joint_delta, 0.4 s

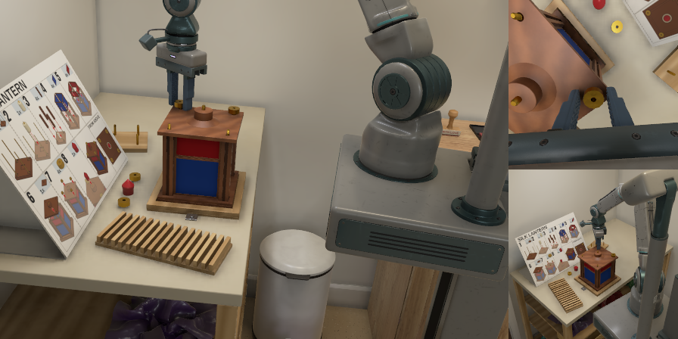R joints 35 31 32 108 -22 47 -54, 533 -83 191, 0 0 -100, 88 -47 -1, 34. Torso joints 550. Base. Camera 171 1045 619, 14 -89 -44, -98 -20 8

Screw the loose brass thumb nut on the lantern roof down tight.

R600542637501396531021500 B500500500
